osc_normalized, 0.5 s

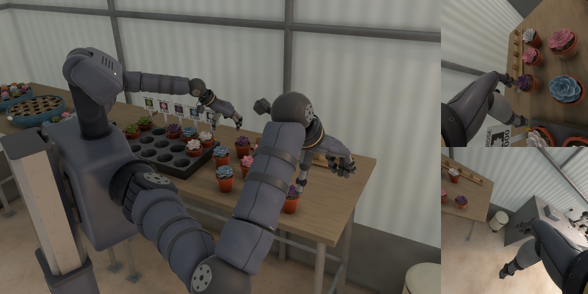R 364 -450 389, 0 0 -100, 100 0 0, 96, tips 15 -12 123, 21 106 124, 4 106 125, -13 107 122, -28 104 102. L 656 282 143, 16 20 -97, -78 63 0, 83, tips 15 3 124, 24 -95 125, 7 -96 125, -10 -40 66, -21 -39 60. Base. Camera -200 -906 875, 50 72 -49, 80 -59 -6

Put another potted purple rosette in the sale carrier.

[0.000, 0.000, 0.000, 0.000, 0.000, 0.000, -1.00, 0.000, 0.000, 0.000, 0.000, 0.000, 0.000, 0.000, 0.000, 0.000, 0.000, 0.000, 0.000, 0.000, 0.000, 0.000, 0.270, -0.271, -0.161, 0.008, -0.012, 0.012, -0.74, 0.000, 0.000, 0.000, 0.000, 0.000, 0.000, 0.000, 0.000, 0.000, 0.000, 0.000, 0.000, 0.000, 0.000, 0.000, 0.000, 0.000, 0.000]
